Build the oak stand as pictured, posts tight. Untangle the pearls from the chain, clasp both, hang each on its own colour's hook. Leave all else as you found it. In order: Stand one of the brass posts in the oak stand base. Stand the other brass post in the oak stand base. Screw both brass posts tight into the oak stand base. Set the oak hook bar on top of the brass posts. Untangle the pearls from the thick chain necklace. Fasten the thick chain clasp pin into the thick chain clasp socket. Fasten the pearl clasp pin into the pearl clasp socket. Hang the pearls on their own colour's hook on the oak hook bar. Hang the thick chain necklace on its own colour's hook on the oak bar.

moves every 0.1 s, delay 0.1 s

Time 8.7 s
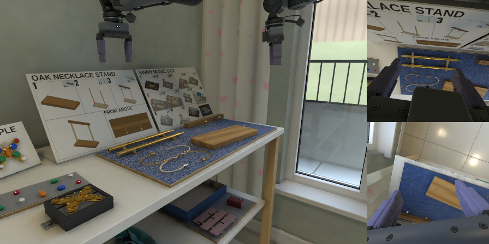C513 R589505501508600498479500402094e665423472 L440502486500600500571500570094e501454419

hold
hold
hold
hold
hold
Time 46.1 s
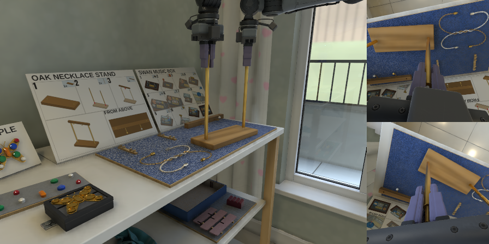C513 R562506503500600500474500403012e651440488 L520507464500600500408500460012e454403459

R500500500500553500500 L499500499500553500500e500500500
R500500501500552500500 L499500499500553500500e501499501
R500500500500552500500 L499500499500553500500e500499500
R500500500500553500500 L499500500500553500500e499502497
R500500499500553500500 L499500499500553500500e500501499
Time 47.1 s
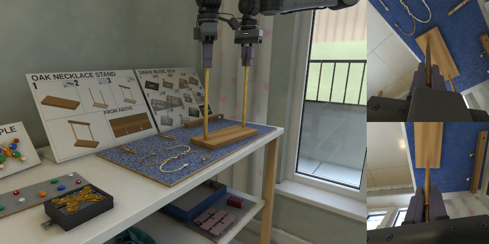C513 R563506503500600500426500567012e647442502 L520507464500600500506500600012e454403459

R500500500500552500500 L500500500500553500500
R500500500500549500500 L500500500500549500500
R500500500500530500500 L500500500500530500500
L500500500500510500500
hold
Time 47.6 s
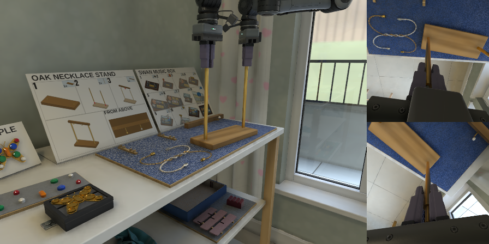C513 R563507503500600500494500600012e643444508 L520507464500600500574500567012e456397465

R500500500500500500500
hold
R500500500500500500512 L500500500500500500512
hold
hold
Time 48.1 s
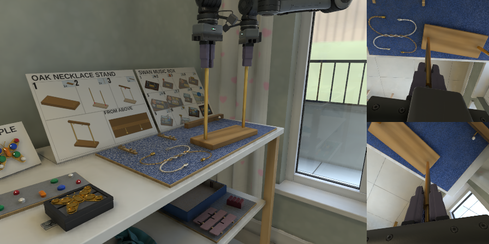C513 R563507503500600500494500600012e643444508 L520507464500600500575500567012e456397465

hold
hold
hold
R500500500500496500500 L500500500500496500500
R500500500500477500500 L500500500500477500500
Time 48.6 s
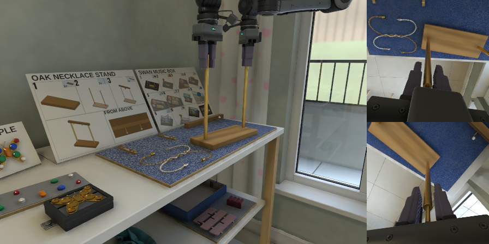C513 R563507503500600500493500600024e643444508 L520507464500600500574500567024e456397465

R500500500500457500500 L500500500500458500500
R500500500500449500500 L500500500500449500500
R500499500500447500500 L500500500500447500500
R500500500500447500500 L500500500500447500500
R500500500500448500500 L500500500500448500500
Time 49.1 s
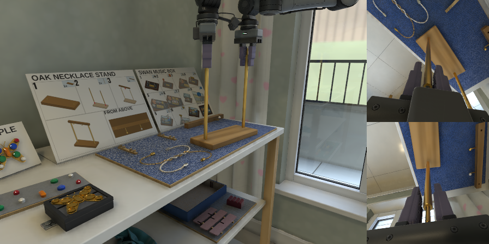C513 R563506503500600500421500561024e646443503 L520507464500600500499500600024e453403458

R500500500500448500500 L500500500500448501500
R500500500500447501500 L500500500500447501500
R500500500500447500500 L500500500500447500500
R500500499500448500500 L500500499500447500500
R500500501500448500500 L500500501500447500500
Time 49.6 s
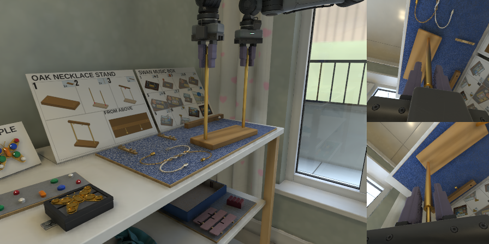C513 R562507503500600500407500464024e650441496 L520507464500600500414500551024e452412449

R501500499500447500500 L500501500500447500500e500508491
R500500500500447500500 L499500500500447501500e500501500
R500500501500448500500 L500500501500448501500e501501501
R500500500500448500500 L501500500500448500500e500498502
R500500500500448500500 L501500499500447500500
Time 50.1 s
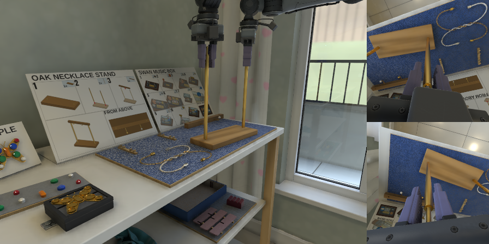C513 R563506503500600500482500402024e651439488 L520507464500600500411500454024e452415446

R499500500500448500500 L500500500500447500500e500500500
R500500499500447500500 L500500500500447500500e500499501
R500500500500447500500 L499499501500447501500e500497504
R500500500500448500500 L500500499500447500500e500499501
R500500500500448500500 L500500500500447500500e500500500
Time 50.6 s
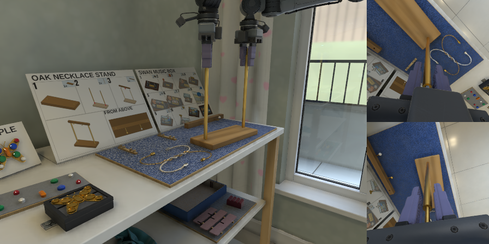C513 R563506503500600500574500433024e650439482 L520506464500600500493500400024e452415446

R500500500500447500500 L500500500500447500500e501501500
R500500501500447500500 L500500501500448500500e501502498
R500500500500448500500 L500500500500447500500e500500500
R500500500500448500500 L500500500500447500500e500500500
R500500500500451500500 L501500500500451500500e500498503
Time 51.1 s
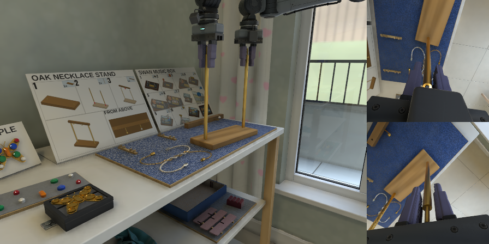C513 R563507503500600500596500528024e645441475 L520507464500600500581500441024e452415446

R499500500500470500500e497501498 L500500499500470500500
L500500500500490500500
R500500500500499500500
R500500499500500500476 L500500500500500500476
hold
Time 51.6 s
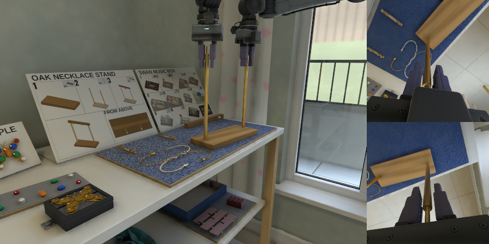C513 R562507503500600500579500561024e644442474 L520507464500600500597500475024e452415446

hold
hold
hold
hold
R501500500500504500500 L500500500500504500500
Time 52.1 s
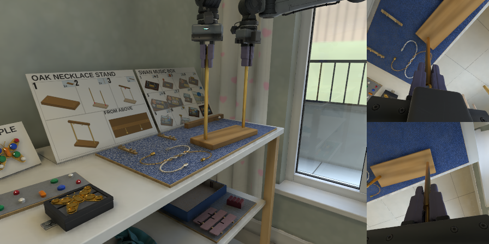C513 R562506503500600500580500561012e644442474 L520507464500600500597500475012e452415446

R500500500500523500500 L500500500500523500500
R500500500500542500500 L500500500500543500500e501488513
R500500500500551500500 L500500500500551500500
R501500500500553500500 L500500500500552500500
R501500501500553500500 L501500500500553500500e503486517
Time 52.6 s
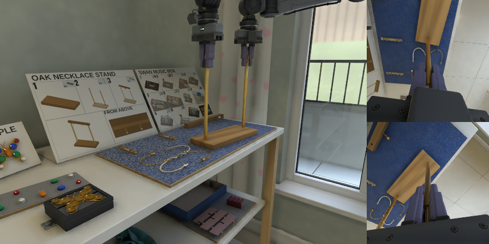C513 R562507503500600500600500500012e647440477 L520507464500600500562500422012e452411450

R501500501500552500500 L500500500500553500500
R500500500500552500500 L500500500500553500500
R500500500500552500500 L500500500500553500500
R500500500500553500500 L500500500500553500500e502493507
R500500500500553500500 L500500500500552500500e501497503
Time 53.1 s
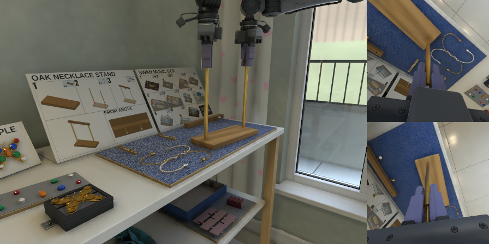C513 R563507503500600500553500415012e650439483 L520507464500600500466500406012e453404458

R500500501500553500500 L500500500500553500500e500500500
R500500501500553500500 L500500500500553500500e499503497
R500500500500553500500 L500500500500553500500e500501499
R500500500500553500500 L500500500500553500500e500500500
R500500500500553500500 L500500500500553500500e501498502
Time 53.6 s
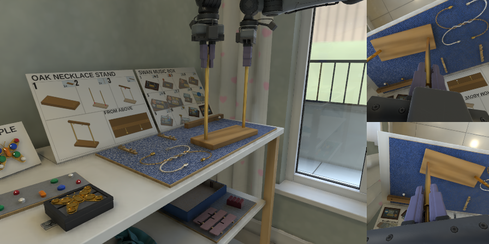C513 R563507503500600500455500411012e651440489 L520507464500600500402500480012e454403458

R500500500500553500500 L500500500500553500500e500499501
R500500501500553500500 L499500500500553500500e501499501
R500500500500552500500 L499500499500552500500e499502497
R500500500500552500500 L499500500500553500500e500498501
R500500500500553500500 L499500499500553500500e501500500
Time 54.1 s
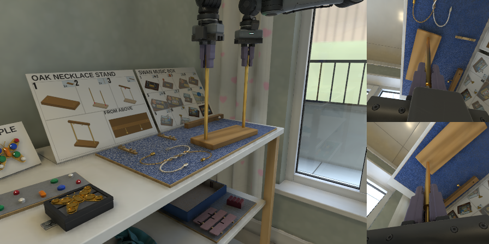C513 R563507503500600500400500491012e649441496 L520507464500600500431500573012e454403459

R499500500500553500500 L500500499500553500500e501499502
R499500500500553500500 L499500499500553500500e501501499
R500500499500553500500 L499500500500553500500
R500500499500553500500 L500500500500553500500e504490510
R500500500500552500500 L500500500500553500500
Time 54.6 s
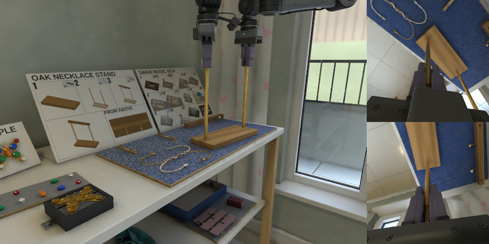C513 R563507503500600500441500580012e645443504 L520507464500600500526500597012e454402460

R500500501500548500500 L500500500500549500500
R500500500500530500500 L500500500500530500500
L499500499500510501500
R500500500500501500500
L499500500
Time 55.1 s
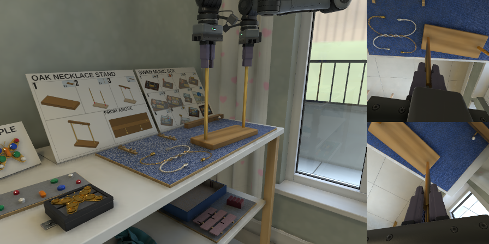C513 R563507503500600500494500600012e642444508 L520507464500600500575500567012e457397465

hold
R500500500500500500512 L499500500500500500512
hold
hold
hold
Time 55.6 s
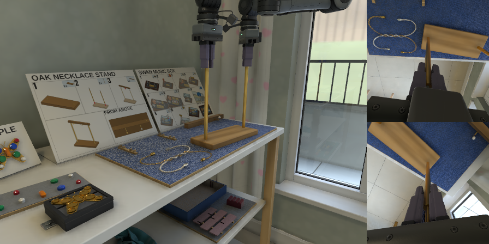C513 R563507503500600500494500600018e642444508 L520507464500600500575500567014e456397465

hold
L501500500
R500500500500496500500 L501500500500496500500
R500500500500477500500 L501500500500478500500
R499500500500457500500 L500500500500458500500
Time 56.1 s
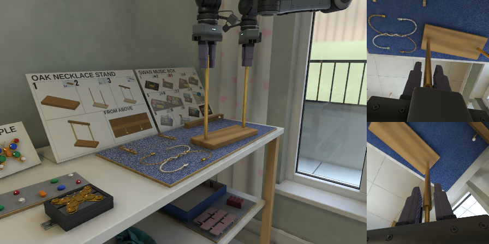C513 R563507503500600500487500599024e642444508 L520507464500600500569500572024e456397465

R500500499500449500500 L500500500500448500500
R500500499500447500500 L500500500500447500500
R500500500500447500500 L500500500500448500500
R500500500500448500500 L499500500500447501500
R500500500500447500500 L500500500500447501500
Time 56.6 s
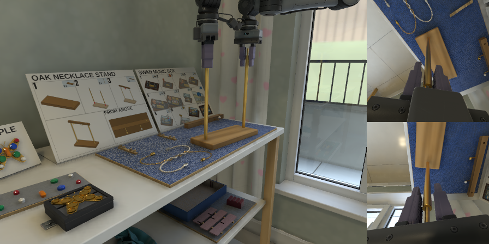C513 R562507503500600500410500544024e646443502 L520507464500600500479500598024e453405456

R500500500500447500500 L501500500500447500500
R500500500500448500500 L499501500500447500500
R500499500500448501500 L500501500500448500500
R500499500500448500500 L501500500500448500500
R500500499500448500500 L500500500500447501500
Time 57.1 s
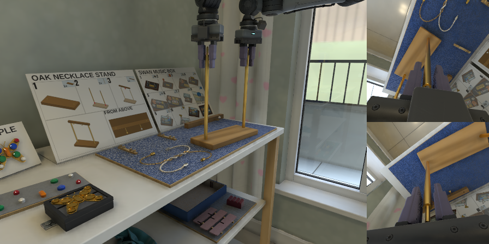C513 R563507503500600500416500446024e650440494 L520507464500600500406500533024e452413448

R500500501500447500500 L499500500500447501500e500502499
R501500499500447500500 L501500499501447500500e499498501
R500500500500448500500 L500499501501447500500e499496503
R500501500500448500500 L500500499500447500500
R500500501500448500500 L500500500500448500500e501501500
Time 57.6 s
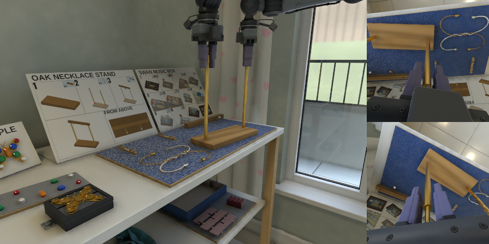C513 R563507503500600500501500400024e651439487 L520507464500600500422500437024e452415446

R500500500500447500500 L500500500500447500500e500499502
R499500500500447500500 L500500501500447500500e500498503
R500500500500448500500 L500500500500447500500e500499501
R500500500500448500500 L500500500500447500500e501502498
R500500500500447500500 L500500500500447500500e500500500
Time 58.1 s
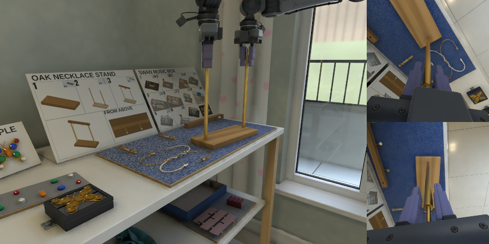C513 R563507503500600500586500449024e649440480 L520507464500600500513500401024e452415446

R500500500501447500500 L500500500500447500500
R500500500500448500500 L500500500500447500500e500500500
R501500501500448500500 L500501499500448500500e500499501
R499500499500451500500 L499500500500451500500e500496504
R500500500500470500500 L501500500500470500500
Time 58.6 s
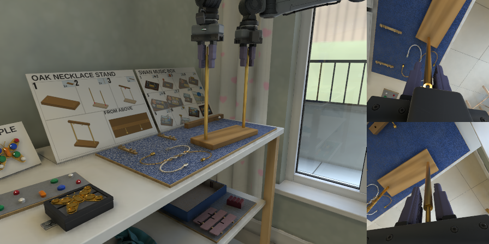C513 R563507503500600500589500546024e645441475 L520507464500600500591500458024e452416445

L500499501500490500500e500497504
R501500500500499500500
R500500501500500500476 L500500500500500500476
R500500500
hold
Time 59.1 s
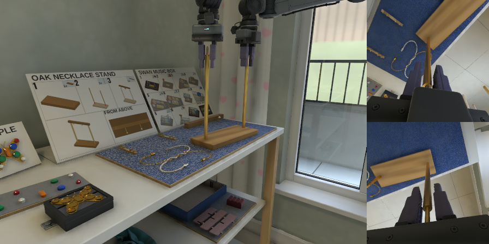C513 R563507503500600500579500561024e643442473 L520507464500600500597500475024e452415447

hold
hold
hold
R500500500500504500500 L500500500500504500500
R500500500500523500500 L500500500500523500500
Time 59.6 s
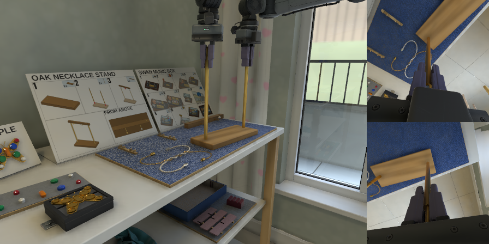C513 R563507503500600500580500560012e643442473 L520507464500600500597500474012e452415447

R500500500500543500500 L500500500500543500500
R500500500500551500500 L500500500500551500500e501486515
R500500500500552500500 L500500500500552500500
R500500500500552500500 L500500500500553500500
R500500500500552500500 L500500500500553500500e504485517
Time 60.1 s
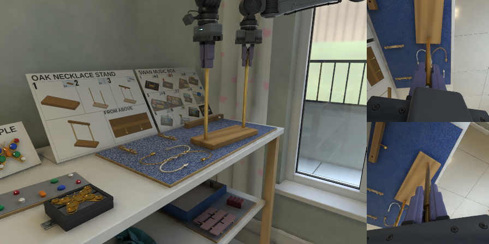C513 R563507503500600500598500480012e647440477 L520507464500600500545500411012e452409452

R500500500500553500500 L500500500500553500500
R500500500500553500500 L500500500500553500500e504491510
R500500500500553500500 L500500500500553500500e502495505
R500500500500552500500 L500500500500552500500e501500501
R500500500500552500500 L500500499500553500500e501500501
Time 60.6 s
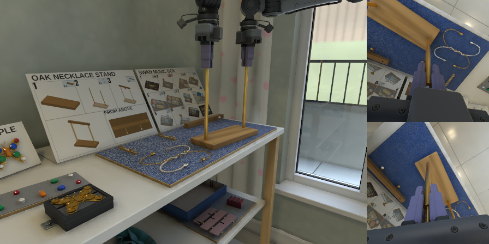C513 R563507503500600500534500406012e650439484 L520507464500600500447500415012e454403459

R499500500500553500500 L500500499500553500500e499503497
R500500500500553500500 L500500500500553500500
R500500500500553500500 L499500500500553500500e500499500
R500500501500553500500 L499500500500553500500e500499500
R500500500500552500500 L499500499500553500500e499501498
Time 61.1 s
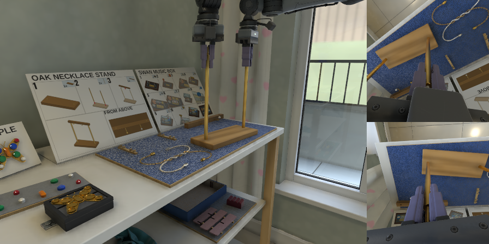C513 R563507503500600500438500422012e651440490 L520507464500600500400500500012e454403459

R500500500500552500500 L500500500500553500500e500500500
R500500500500552500500 L499500499500553500500e500501499
R500500500500553500500 L499500499500553500500e501499501
R500500499500553500500 L499500499500553500500e500499500
R500500500500553500500 L499500499500553500500e502498502
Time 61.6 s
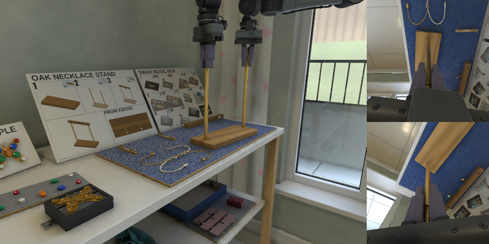C513 R563507503500600500401500512012e649441497 L520507464500600500448500585012e454403459

R500500500500553500500 L499500500500553500500e501500500
R500500500500553500500 L499500500500553500500e499502497
R500500500500553500500 L499500500500553500500e500500500
R500500500500553500500 L500500500500553500500
R500500500500549500500 L500500500500549500500
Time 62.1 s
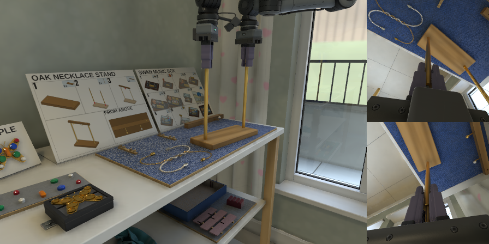C513 R563507503500600500458500591012e645443504 L520507464500600500545500589012e454403459

R500500500500530500500 L500500500500530500500
R500500500500510500500 L500500500500510500500
hold
hold
R500500500500499500512 L500500500500500500512
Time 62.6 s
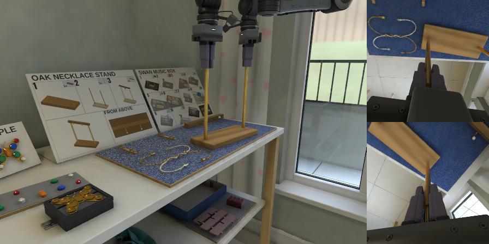C513 R563507503500600500494500600012e643444508 L520507464500600500575500567012e455399463

hold
hold
hold
hold
hold
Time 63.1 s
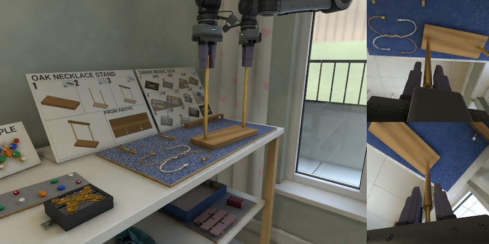C513 R563507503500600500494500600024e643444507 L520507464500600500575500567024e455399463

R500500500500496500500 L500500500500496500500
R500500500500478500500 L500500500500477500500
R500500500500458500500 L500500500500458500500
R500500500500449500500 L500500500500449500500
R500500500500447500500 L500500500500447500500
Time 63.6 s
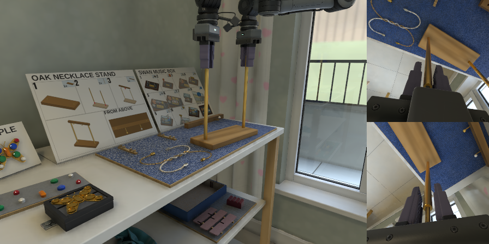C513 R563507503500600500452500588024e644444505 L520507464500600500539500592024e454402460

R500500500500447500500 L500500500500447500500
R500500500500447500500 L500500500500447501500
R500500500500448501500 L500500500500447501500
R500500500500448501500 L500500500500447500500
R500500499500447500500 L500500499500448500500
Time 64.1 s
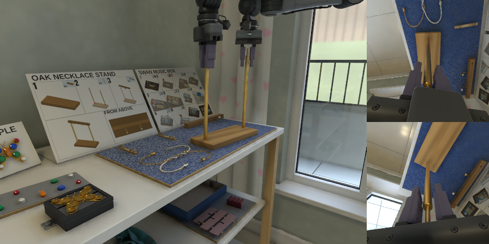C513 R563507503500600500400500505024e649442498 L520507464500600500442500581024e452411451

R500499501500447500500 L500500500500447500500
R500499500500448500500 L500500501501447500500e501509489
R499500499500448500500 L500501500500447501500e501503498
R500500501500447500500 L500500500500447500500e501500501
R500500500500447500500 L500500500500448500500e499498502
